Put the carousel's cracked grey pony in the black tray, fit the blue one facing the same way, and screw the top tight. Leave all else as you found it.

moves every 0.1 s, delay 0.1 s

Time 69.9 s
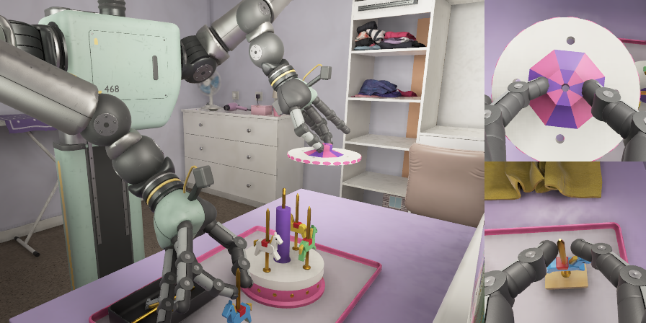C513 R499565347564557449439497421010t500485645i523599632m500512647r477601630e394480350 L542536428548582470441505420026t500523644i523411640m500479646r477423645e535436505

Rt500504500m500495500
Rt500504500m500495500
Rt500501500m500498499
Rt500503499i500499501m500494497r500501499
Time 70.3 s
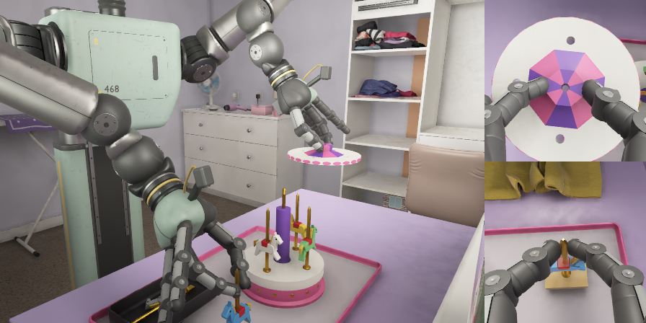C513 R499565347564557449439497421003t500488645i523603629m500508647r477600631e394480350 L542536428548582470441505420026t500523644i523411640m500479646r477423645e535436505

Rt500503498i500496504m500493496r500498502
R500496501t500505498i500494505m500492497r500496503
R500493501i500494505r500496503
R499494501i500495504m500493498r500496503
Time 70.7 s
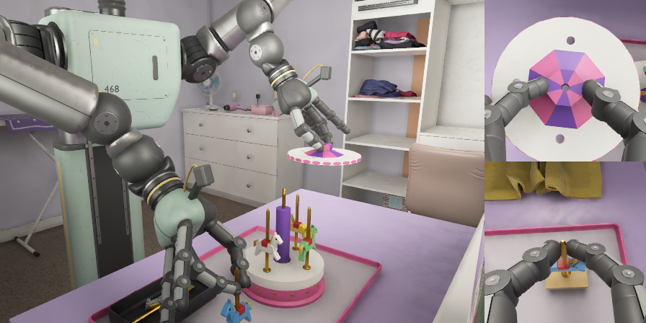C513 R499564347564557449439497421001t500488645i523598633m500507646r477597634e394480350 L542536428548582470441505420026t500523644i523411640m500479646r477423645e535436505

R499497501i500495504r500495503
Ri500496503r500495504
hold
R499497501t500505498i500499500m500491496r500496502
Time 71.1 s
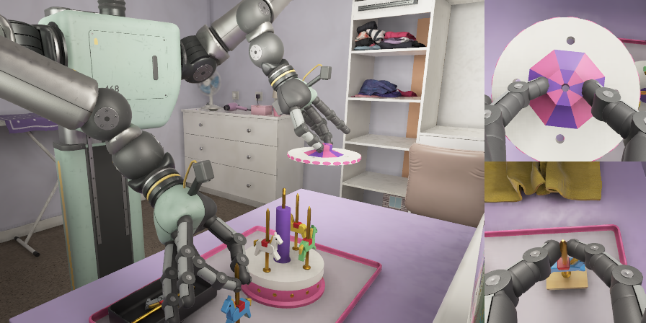C513 R499563347564557449439497421001t500488645i523593637m500507647r477592638e393479350 L542536428548582470441505420026t500523644i523411640m500479646r477423645e535436505

R499487501t500508497i500498502m500488494r500499500
R500475503i500495503m500487494r500499501
R502466514i500493504r500494503
R504462524t500508497r500493504
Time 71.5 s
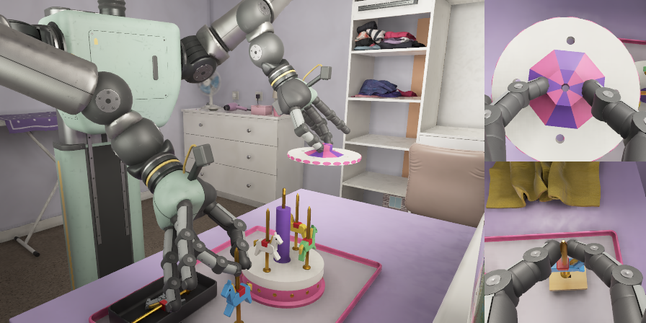C513 R499556348564557449439497421000t500489645i523589639m500507646r477591639e392477350 L542536428548582470441505420026t500523644i523411640m500479646r477423645e535436505

R506460532i500495503r500496502
R507461535i500494503r500496502e529475511
R507462536500500501500e532469515
R506461536r500496502
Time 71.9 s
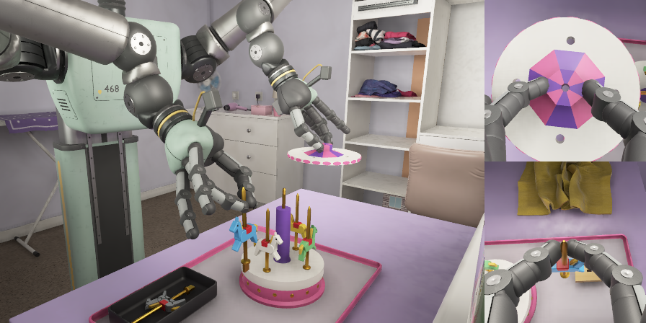C513 R502540362564557449439497421000t500489644i523582643m500507646r477583643e400468353 L542536428548582470441505420026t500523644i523411640m500479646r477423645e535436505

R506461536500500500500i500497501r500496502e529462523
R507461537e526447533
R506461537500500501500e521438543
R505463536500500501500e514445544
